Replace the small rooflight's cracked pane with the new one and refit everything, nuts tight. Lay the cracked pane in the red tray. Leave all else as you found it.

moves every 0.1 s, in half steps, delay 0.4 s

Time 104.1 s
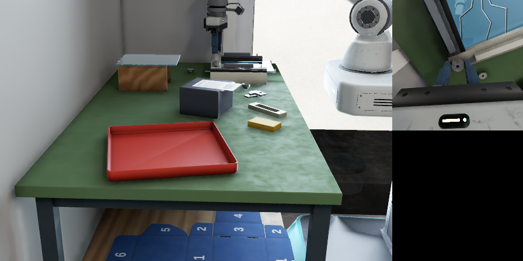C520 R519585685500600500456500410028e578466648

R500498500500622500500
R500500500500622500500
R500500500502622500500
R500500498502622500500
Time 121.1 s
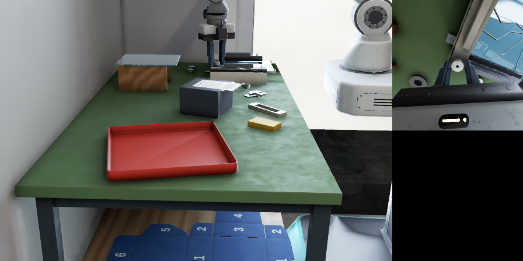C520 R517586638500600500591500542028e579460626

R500500500500622500500
R500498500500620500500
R502498500500622500500
R500500500500622500500
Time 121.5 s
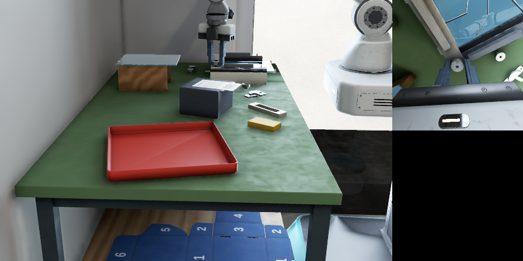C520 R517586638500600500585500447028e578460626

R500500500500622498500
R500500500500622498500
R500500500502622500500
R502500500502622500500
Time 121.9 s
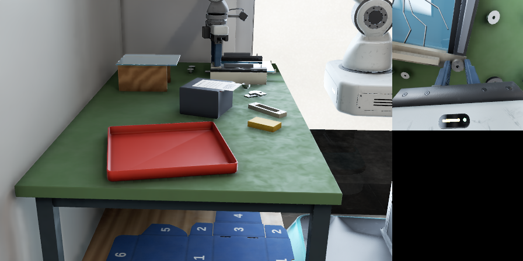C520 R517586638500600500523500403028e579460626

R500500500500622500500
R500500500500622500500
R500500500502620500500
R502498498502620500500
